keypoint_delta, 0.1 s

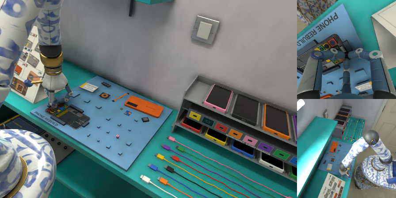R -294 554 668, 0 100 0, -2 0 100, 11, tips 0 -13 133, 12 6 133, -12 7 133. Base. Camera 1375, 10 57 82, 99 -17 0

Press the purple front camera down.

R500496500500501505500501496t500500500i500500500m500500500 B500500500
